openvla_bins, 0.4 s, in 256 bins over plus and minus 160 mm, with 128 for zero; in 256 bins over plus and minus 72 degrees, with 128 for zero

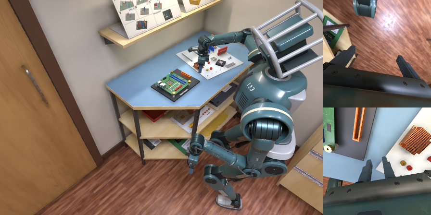R 263 -258 1370, 2 68 73, 22 -72 66, 28. L 174 305 1117, 2 68 73, -31 70 -65, 110. Base. Camera 1697, -2 -68 -73

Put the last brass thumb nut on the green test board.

168 104 166 127 111 111 64 128 128 128 128 128 128 255 128 128 128
